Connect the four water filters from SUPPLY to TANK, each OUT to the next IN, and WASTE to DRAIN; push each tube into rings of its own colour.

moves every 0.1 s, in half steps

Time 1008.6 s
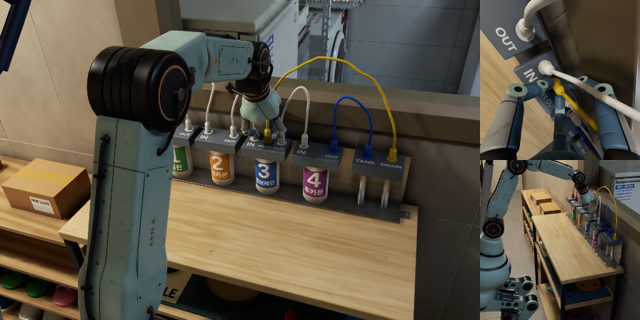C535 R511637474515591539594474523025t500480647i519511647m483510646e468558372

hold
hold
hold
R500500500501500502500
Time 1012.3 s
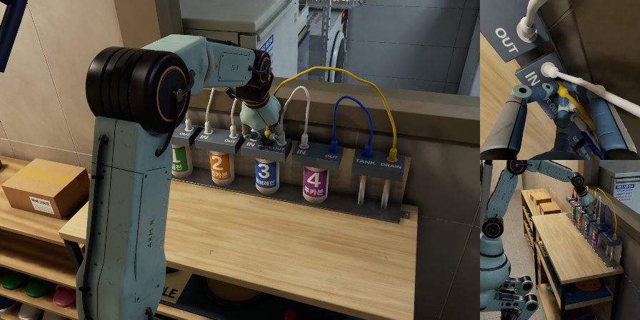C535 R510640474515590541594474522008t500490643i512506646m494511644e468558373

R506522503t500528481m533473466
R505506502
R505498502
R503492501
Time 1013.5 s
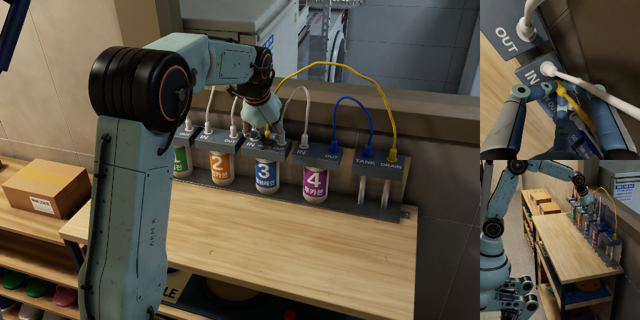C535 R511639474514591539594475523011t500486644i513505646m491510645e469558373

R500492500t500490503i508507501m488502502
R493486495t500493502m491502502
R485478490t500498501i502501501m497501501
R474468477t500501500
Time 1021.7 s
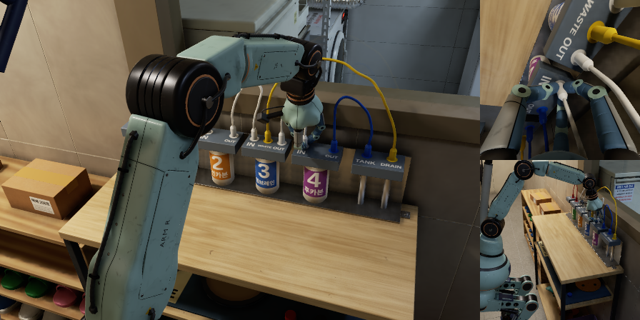C535 R532641466510596527532471590008t500490643i510508644m491510645e478564379

R503524505
R503508505
R503498505
R502492504
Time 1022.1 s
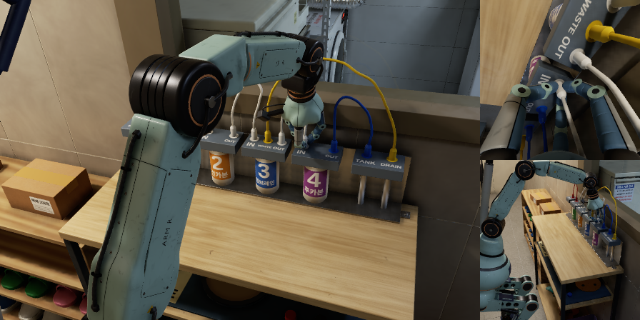C535 R532640466509596526532473591008t500488644i510507645m491508646e478564380

hold
hold
R501492502
R501490502
hold
Ri466480468m536477464
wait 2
R501498502t500516491i480489486m521487485
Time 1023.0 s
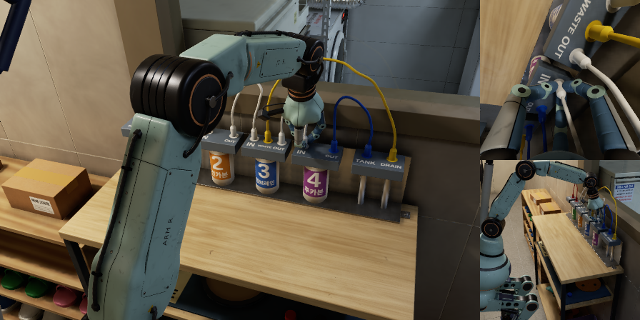C535 R532640466509596525532473591008t500488644i510507645m491508646e478564380

R501502502t500499500i499500500m501500500
R501504502t500498500i502501500m498501500
Rt500496500i503502500m497502500
R501502502t500493500i506503500m492504499
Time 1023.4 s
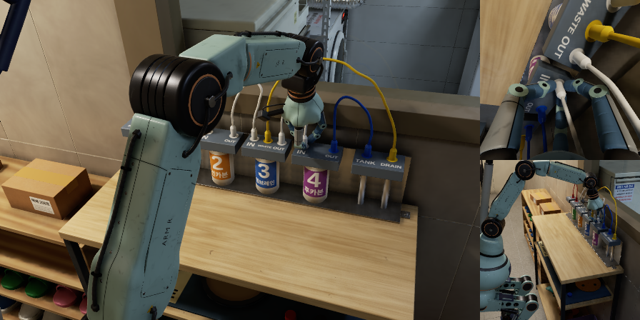C535 R532640467509596526532473591014t500485644i512508645m489509646e478564380

R501500502t500491502i508504501m491503500
R500496500t500489502i506503501m493502500
R499494498t500490503i503501501
R497486495t500491503m499500500
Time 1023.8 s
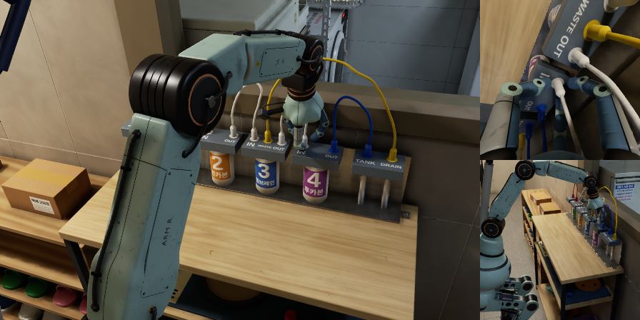C535 R532639466509596526532473591031t500474646i519511646m480512646e478564380

R496478488t500493503i501500501
R492466477t500502501
R488460464t500506499
R479466443i501500500
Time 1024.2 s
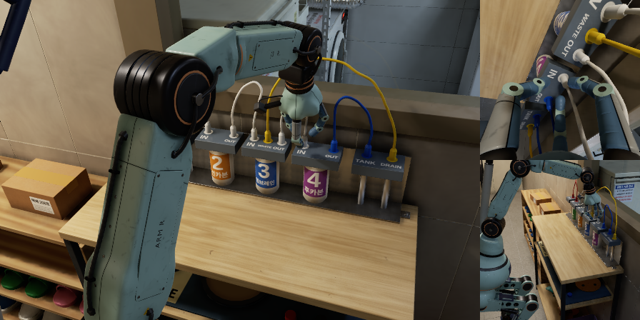C535 R530632460509596526532472591031t500475647i520511647m480512646e475560375

R474476425
R471478418498500501500
R472478420496500500500t500501500
R472474420494500501500
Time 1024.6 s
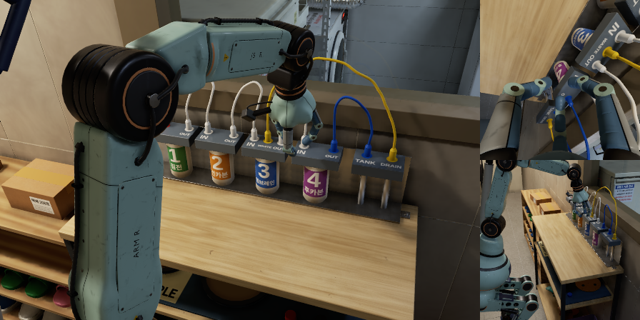C535 R525627444509596526532473591031t500477647i520511647m480512646e465553361

R473472424493500504500
R477474435493500504500
R482478448492500502500
R488482464
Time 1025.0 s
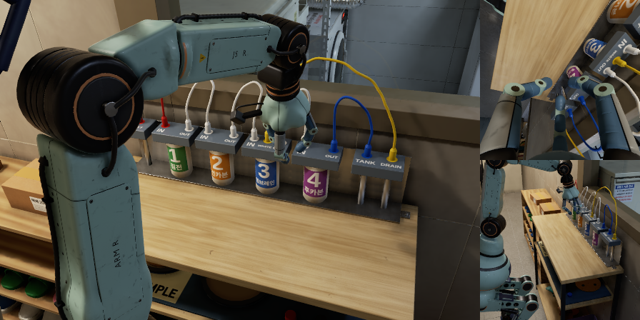C535 R519621429508597521532478592030t500477647i520511647m480512646e457550352

R492488477496500502500
R497496490
R499500498
hold
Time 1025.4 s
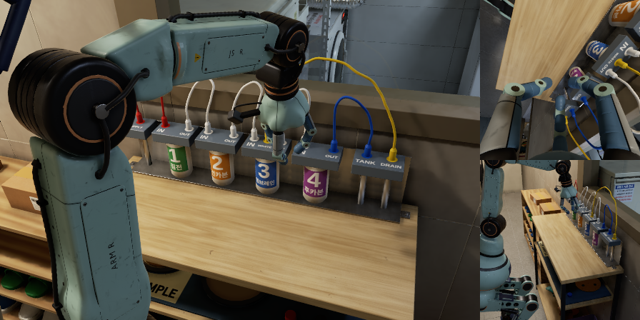C535 R518620427507598520533479592030t500477647i520511647m480512646e456550350

hold
hold
hold
hold
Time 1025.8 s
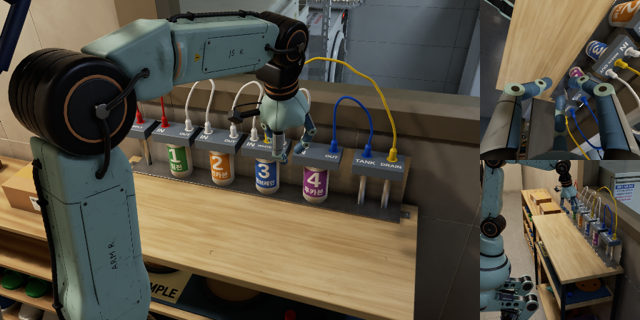C535 R518620427507598520533479592030t500477647i520511647m480512646e456550350

hold
hold
hold
hold
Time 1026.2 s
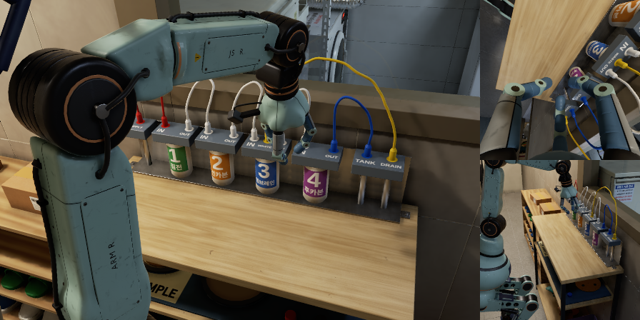C535 R518620427507598520533479592030t500477647i520511647m480512646e456550350

done
